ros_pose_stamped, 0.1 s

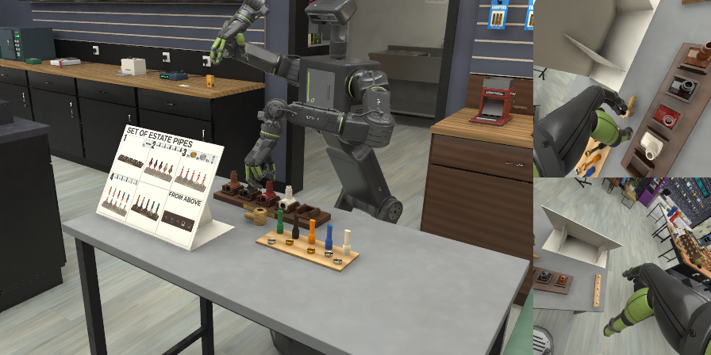R 408 -123 448, 0 0 -100, 100 0 0, 96, tips 15 -12 123, 21 106 124, 4 106 125, -13 107 122, -28 104 102. L 502 249 126, -31 11 -95, -94 15 32, 33, tips 15 -23 124, 24 -71 126, 6 -70 126, -10 -40 66, -21 -39 60. Base. Camera 1267 1443 642, -51 -79 -34, -84 54 1
right_pose: {position: {x: 0.4082, y: -0.1230, z: 0.4480}, orientation: {x: -0.707, y: -0.707, z: 0.001, w: 0.000}}
right_gripper: {position: 0.0960}
right_thumb: {thumb_x: 0.0149, thumb_y: -0.0119, thumb_z: 0.1231}
right_index: {index_x: 0.0211, index_y: 0.1056, index_z: 0.1242}
right_middle: {middle_x: 0.0039, middle_y: 0.1062, middle_z: 0.1253}
right_ring: {ring_x: -0.0126, ring_y: 0.1067, ring_z: 0.1216}
right_little: {little_x: -0.0282, little_y: 0.1044, little_z: 0.1022}
left_pose: {position: {x: 0.5024, y: 0.2487, z: 0.1257}, orientation: {x: 0.637, y: -0.753, z: -0.142, w: 0.085}}
left_gripper: {position: 0.0327}
left_thumb: {thumb_x: 0.0149, thumb_y: -0.0230, thumb_z: 0.1241}
left_index: {index_x: 0.0238, index_y: -0.0708, index_z: 0.1255}
left_middle: {middle_x: 0.0059, middle_y: -0.0705, middle_z: 0.1256}
left_ring: {ring_x: -0.0097, ring_y: -0.0399, ring_z: 0.0659}
left_little: {little_x: -0.0215, little_y: -0.0389, little_z: 0.0596}
base: {forward: 0.0000, left: 0.0000, turn_left: 0.000}

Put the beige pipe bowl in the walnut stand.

right_pose: {position: {x: 0.4083, y: -0.1230, z: 0.4480}, orientation: {x: -0.707, y: -0.707, z: 0.001, w: 0.000}}
left_pose: {position: {x: 0.5115, y: 0.2472, z: 0.1225}, orientation: {x: 0.680, y: -0.714, z: -0.166, w: 0.033}}
left_gripper: {position: 0.0330}
left_thumb: {thumb_x: 0.0149, thumb_y: -0.0223, thumb_z: 0.1249}
left_index: {index_x: 0.0238, index_y: -0.0704, index_z: 0.1255}
left_middle: {middle_x: 0.0059, middle_y: -0.0706, middle_z: 0.1256}
left_ring: {ring_x: -0.0098, ring_y: -0.0399, ring_z: 0.0656}
left_little: {little_x: -0.0213, little_y: -0.0388, little_z: 0.0595}
base: {forward: 0.0000, left: -0.0001, turn_left: 0.000}
